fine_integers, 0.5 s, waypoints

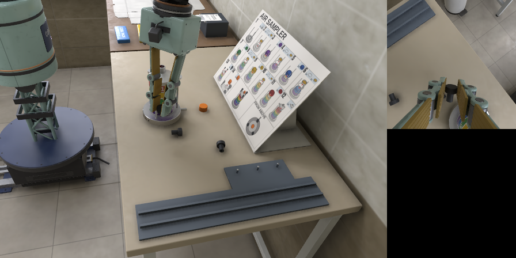R 526 -714 137, -13 -14 -98, -71 70 0, 24. Base. Camera 430 -1360 632, 22 72 -66, 97 -23 7
52650,-71374,13656,11443,-27298,1179,2393,0,0,0

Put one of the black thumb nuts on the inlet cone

56198,-65201,21086,10527,-21493,4373,1395,-10,-4,-2
